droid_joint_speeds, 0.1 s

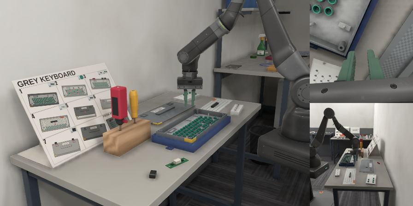R joints -27 37 93 0 51 71, 504 153 66, 0 0 -100, 70 72 0, 20. Torso joints 424. Base. Camera -374 1085 448, 74 -61 -28, -64 -77 -2

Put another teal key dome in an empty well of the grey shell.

[0.47, 0.18, -0.32, 0.00, 0.14, -0.47, 0.82, 0.000, 0.000, 0.000, 0.00]
